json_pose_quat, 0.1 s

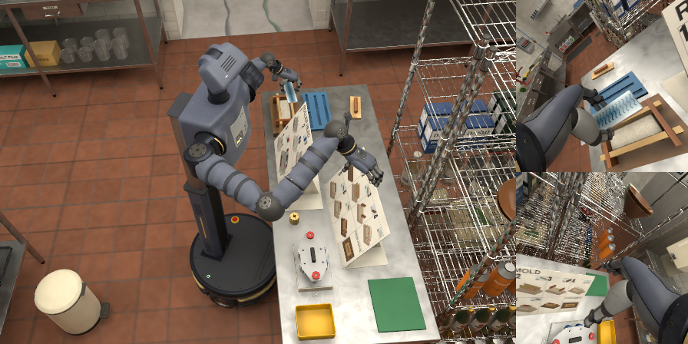R 607 -85 488, 0 0 -100, 100 0 0, 96, tips 15 -12 123, 21 106 124, 4 106 125, -13 107 122, -28 104 102. L 146 546 186, 1 0 -100, -88 -47 -1, 43, tips 16 -16 124, 24 -74 125, 6 -73 125, -10 -43 56, -22 -42 51. Base. Camera 666 -1075 1758, -25 55 -79, 93 35 -5
{"right": {"position": [0.607, -0.085, 0.488], "rotation": [0.000, -0.707, -0.707, 0.000], "gripper": 0.096, "thumb": [0.015, -0.012, 0.123], "index": [0.021, 0.106, 0.124], "middle": [0.004, 0.106, 0.125], "ring": [-0.013, 0.107, 0.122], "little": [-0.028, 0.104, 0.102]}, "left": {"position": [0.146, 0.546, 0.186], "rotation": [0.003, -0.858, 0.514, -0.003], "gripper": 0.043, "thumb": [0.016, -0.016, 0.124], "index": [0.024, -0.074, 0.125], "middle": [0.006, -0.073, 0.125], "ring": [-0.010, -0.043, 0.056], "little": [-0.022, -0.042, 0.051]}, "base": [0.000, 0.000, 0.000]}

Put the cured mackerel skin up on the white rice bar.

{"left": {"position": [0.132, 0.532, 0.146], "rotation": [0.003, -0.844, 0.536, -0.003], "gripper": 0.028, "thumb": [0.017, -0.028, 0.122], "index": [0.023, -0.068, 0.124], "middle": [0.006, -0.069, 0.124], "ring": [-0.011, -0.042, 0.056]}}
